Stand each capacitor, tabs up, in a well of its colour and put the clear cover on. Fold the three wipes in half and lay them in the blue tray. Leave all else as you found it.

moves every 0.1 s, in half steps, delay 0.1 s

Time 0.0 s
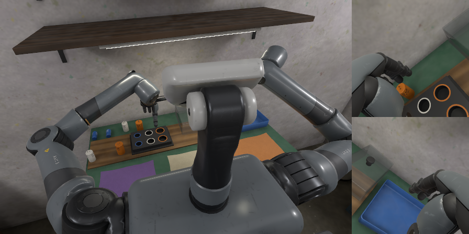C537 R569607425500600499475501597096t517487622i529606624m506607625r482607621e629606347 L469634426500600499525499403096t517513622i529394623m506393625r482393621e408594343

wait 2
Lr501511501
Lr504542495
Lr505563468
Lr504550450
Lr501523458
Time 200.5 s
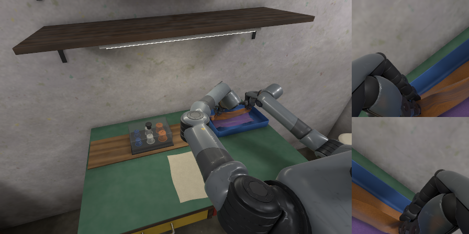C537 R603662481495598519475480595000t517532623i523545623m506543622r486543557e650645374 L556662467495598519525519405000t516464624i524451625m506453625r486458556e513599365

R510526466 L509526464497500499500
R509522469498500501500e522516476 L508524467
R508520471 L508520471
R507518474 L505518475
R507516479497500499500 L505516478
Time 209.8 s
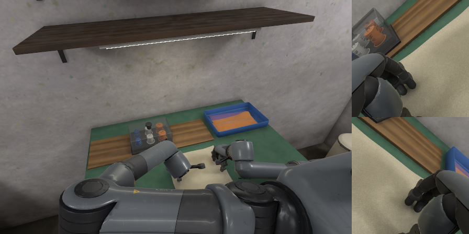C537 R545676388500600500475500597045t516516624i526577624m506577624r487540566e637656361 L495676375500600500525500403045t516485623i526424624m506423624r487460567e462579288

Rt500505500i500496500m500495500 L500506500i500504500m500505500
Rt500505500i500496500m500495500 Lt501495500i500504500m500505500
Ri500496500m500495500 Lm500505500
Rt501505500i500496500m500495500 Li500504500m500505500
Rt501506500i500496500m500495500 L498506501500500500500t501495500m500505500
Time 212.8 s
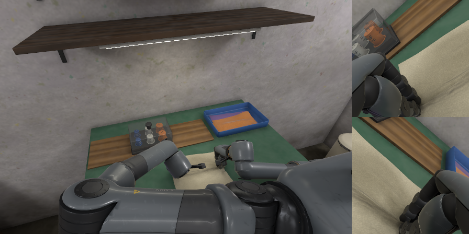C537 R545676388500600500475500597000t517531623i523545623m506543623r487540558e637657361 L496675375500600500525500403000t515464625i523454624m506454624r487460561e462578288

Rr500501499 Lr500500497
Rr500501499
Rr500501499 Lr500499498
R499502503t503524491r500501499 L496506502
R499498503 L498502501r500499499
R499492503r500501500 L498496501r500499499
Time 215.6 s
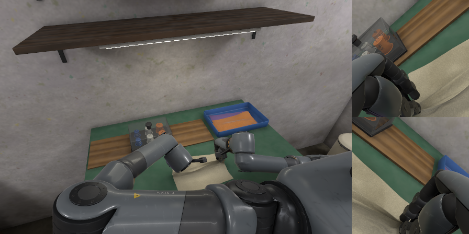C537 R544666389500600502475498597000t517532623i523546623m506543623r486543557e634654364 L496667376500600501525501403003t517462624i524443625m506443625r487459566e464575284

Lt500506500i501494500m500495500
L499502498t500502500i500498500m500499500
L502504499t500508500i501493500m500493500
L502504499t500502500i500498500m500499500
L501502497t500506500i501494500m500494500
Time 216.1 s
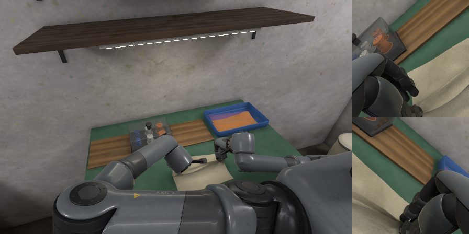C537 R544666389500600502475498597000t517532623i523546623m506543623r486543557e634654364 L497668375500600501525501403018t517470624i525436625m506435625r487460567e464575284

L499502498t500501500i500498500m500499500
L499504498t500507500i501493500m500494500
Lt500502500i500499500m500499500
L502502499t500507500i501494500m500494500
L501502497t500510500i501490500m500490500
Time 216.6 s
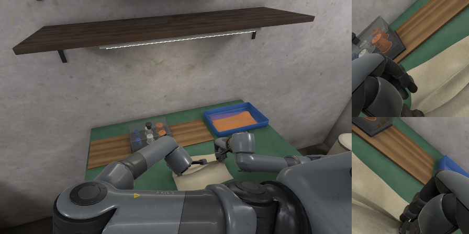C537 R544666389500600502475498597000t517532623i523546623m506543623r486543557e634654364 L496669375500600501525501403028t517476624i526431625m506431625r487460567e463575284

L501502497t500510500i501490500m500490500
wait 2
Lm500499500
hold
L502502499
L505506497t500499500i500501500m500501500
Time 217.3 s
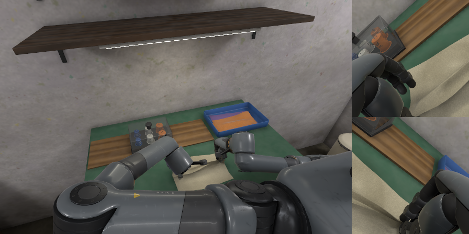C537 R544666389500600502475498597000t517532623i523546623m506543623r486543557e634654364 L497669375500600501525501403050t517486624i527420625m506420625r487460567e463575284

L506510495
L504514496
L505516497
L502516499
L500514500
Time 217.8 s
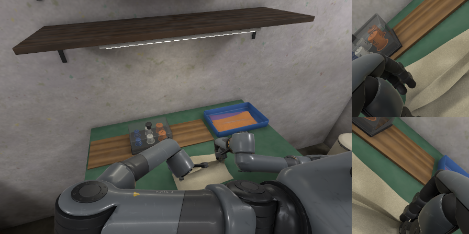C537 R544666389500600502475498597000t517532623i523546623m506543623r486543557e634654364 L498672374500600501525501403048t517485624i526421625m506421625r487460567e463577285

L500510500
hold
hold
Lt500497500i500503500m500503500
Lt500495500i499505500m500505500
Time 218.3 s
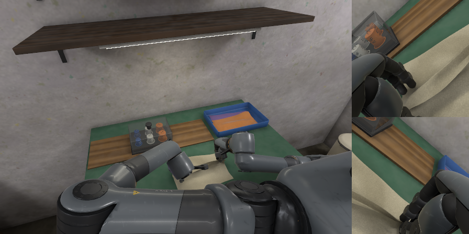C537 R544666389500600502475498597000t517532623i523546623m506543623r486543557e634654364 L498674374500600501525501403047t517485624i526422625m506422625r487460567e463578287

Lt500495500i499505500m500505500
Lt500496500i499506500m500505500
Lt500496500i499506500m500505500
Lt500496500i499506500m500505500
Lt500495500i499506500m500505500
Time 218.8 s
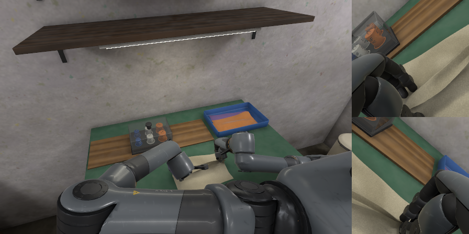C537 R544666389500600502475498597000t517532623i523546623m506543623r486543557e634654364 L498674374500600501525501403033t517479624i526430625m506429625r487460567e463578287

Lt500495500i499506500m500505500
Lt500495500i499506500m500505500
Lt500495500i499507500m500505500
Lt500495500i499507500m500505500
Lt500495500i499507500m500505500
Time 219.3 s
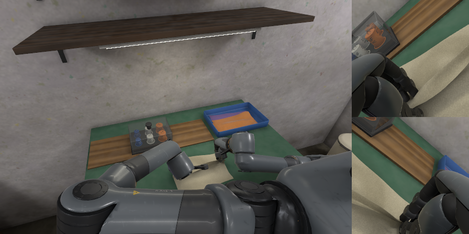C537 R544666389500600502475498597000t517532623i523546623m506543623r486543557e634654364 L498674374500600501525501403015t517471624i525441625m506438625r487460567e463578287

Lt500494500i499507500m500505500
Lt500494500i499507500m500505500
Lt500494500i499508499m500506500
Lt500494500m500506500
Lt500494500m500506500
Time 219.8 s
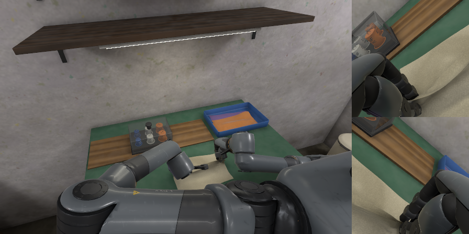C537 R544666389500600502475498597000t517532623i523546623m506543623r486543557e634654364 L498674374500600501525501403000t517464624i524450625m506445625r487460567e463578287

Lt500492499m500506499
Lt500492499
Lt501486495i499507498m500505497r500500499
Lt503476491i499512496m500510495r500500497
Lt504469486i499517493m500514492
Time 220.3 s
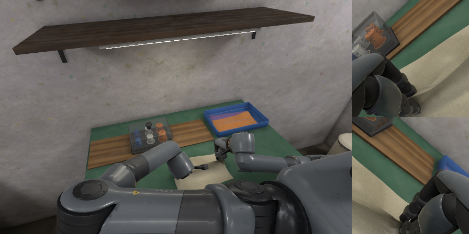C537 R544666389500600502475498597000t517532623i523546623m506543623r486543557e634654364 L498674374500600501525501403000t516461625i524448625m506450625r487459566e463578287

Lr500500497
Lr500500497
Lr500500497
Lr500500497
Lr500500497
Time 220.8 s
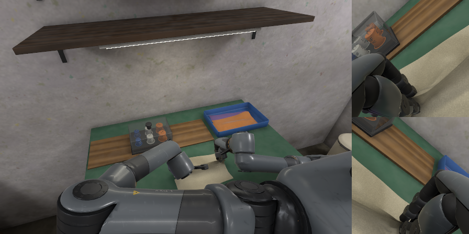C537 R544666389500600502475498597000t517532623i523546623m506543623r486543557e634654364 L498674374500600501525501403000t516461625i524449625m506450625r487459561e463578287

hold
Lr500499498
hold
R500498500 L500496500r500499499
R500496500 L501490502r500499499
R500490500 L502484504r500499499
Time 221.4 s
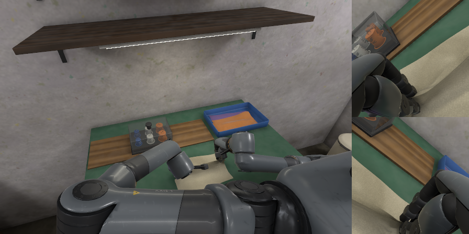C537 R544665389500600502475498597000t517532623i523546623m506543623r486543557e633654364 L498673374500600501525501403000t516461625i524449625m506450625r487458557e463578286

R501486502 L500476504
R502482504 L499468507
R504478503 L502460508
R504468504501500502500 L503452510503500501500
R506460508e499478525 L504446512
